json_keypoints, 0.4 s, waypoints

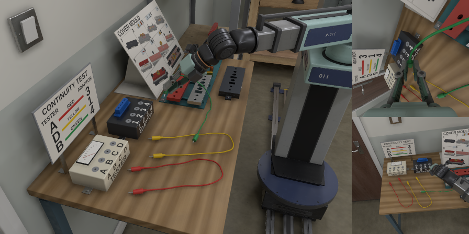R 471 -592 137, 16 -69 -71, -49 57 -66, 13. Base. Camera 1261 -314 661, -75 -24 -61, -30 95 -1
{"arm": {"points": [452.6, -508.7, 221.6, 479.3, -600.9, 147.8, 463.3, -582.5, 126.2]}, "base": [0.0, 0.0, 0.000]}

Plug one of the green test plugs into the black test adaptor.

{"arm": {"points": [469.8, -551.3, 220.1, 485.5, -646.0, 147.4, 466.0, -643.3, 142.5]}}
